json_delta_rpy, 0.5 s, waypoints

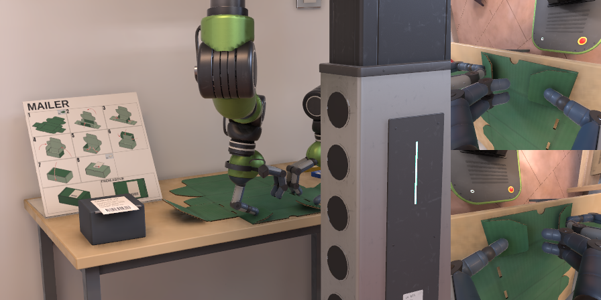R 273 -57 29, 0 50 -87, 0 87 50, 48, tips 0 -35 130, 12 31 131, -12 31 131. L 274 42 29, 0 -50 -87, 0 87 -50, 49, tips 0 35 131, 12 -30 130, -12 -30 130. Base. Camera -1144 843 492, 88 -43 -20, -44 -90 -3

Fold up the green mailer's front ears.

{"right": {"position": {"x": 33.4, "y": -0.3, "z": 58.0}, "rotation": {"roll": -9.2, "pitch": -1.1, "yaw": -0.5}, "grip": 0.36, "thumb": {"thumb_x": 0.0, "thumb_y": 2.7, "thumb_z": -1.1}, "index": {"index_x": 0.0, "index_y": 0.1, "index_z": -0.1}, "middle": {"middle_x": 0.0, "middle_y": 0.1, "middle_z": -0.1}}, "left": {"position": {"x": -1.0, "y": 28.6, "z": 15.7}, "rotation": {"roll": -0.1, "pitch": -2.1, "yaw": 0.0}, "grip": 0.37, "thumb": {"thumb_x": 0.0, "thumb_y": -2.5, "thumb_z": -0.4}, "index": {"index_x": 0.0, "index_y": -0.1, "index_z": -0.1}, "middle": {"middle_x": 0.0, "middle_y": -0.1, "middle_z": -0.1}}, "base": {"forward": 0.1, "left": 0.0, "turn_left": 0.0}}
